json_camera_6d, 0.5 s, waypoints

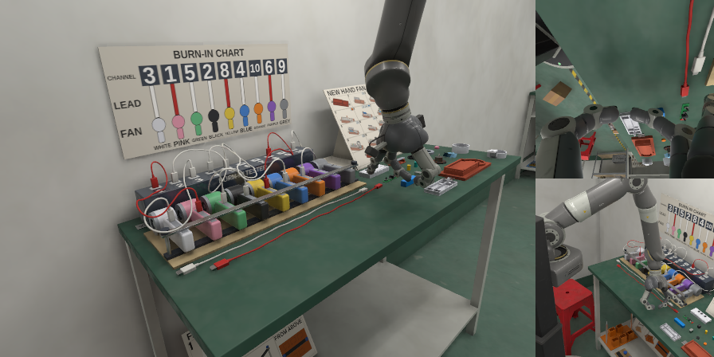R 364 7 774, 40 82 41, -34 -28 90, 16, tips 0 -21 158, 30 124 157, 0 18 160, -30 124 157. Base. Camera 341, -7 -94 -33
{"arm": {"position": [0.364, 0.007, 0.774], "rotation": [-0.853, 0.494, -0.168, -0.339, -0.279, 0.899], "gripper": 0.016, "thumb": [0.000, -0.021, 0.158], "index": [0.030, 0.124, 0.157], "middle": [0.000, 0.018, 0.160], "ring": [-0.030, 0.124, 0.157]}, "base": [0.000, 0.000, 0.000]}

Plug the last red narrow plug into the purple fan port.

{"arm": {"position": [0.366, 0.011, 0.774], "rotation": [-0.853, 0.492, -0.174, -0.339, -0.268, 0.902], "gripper": 0.016, "thumb": [0.000, -0.021, 0.158], "index": [0.030, 0.125, 0.158], "middle": [0.000, 0.019, 0.160], "ring": [-0.030, 0.124, 0.158]}, "base": [0.000, 0.000, 0.000]}
